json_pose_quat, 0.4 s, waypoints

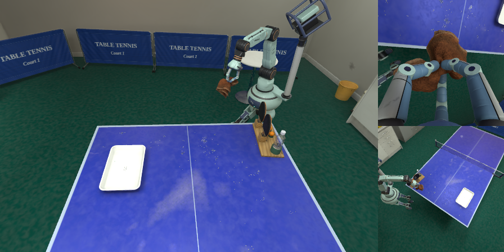R 525 72 440, 36 5 -93, 59 -78 19, 7, tips 0 -12 144, 10 3 143, -9 7 143. Base. Camera 1572 1045 1178, -45 -62 -65, -83 56 3
{"arm": {"position": [0.525, 0.072, 0.440], "rotation": [0.038, 0.927, 0.326, 0.180], "gripper": 0.007, "thumb": [0.000, -0.012, 0.144], "index": [0.010, 0.003, 0.143], "middle": [-0.009, 0.007, 0.143]}, "base": [0.000, 0.000, 0.000]}

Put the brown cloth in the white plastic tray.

{"arm": {"position": [0.527, 0.071, 0.440], "rotation": [0.037, 0.927, 0.326, 0.180], "gripper": 0.014, "thumb": [0.000, 0.009, 0.132], "index": [-0.016, -0.008, 0.124], "middle": [0.016, -0.009, 0.123]}, "base": [0.077, -0.046, 0.000]}
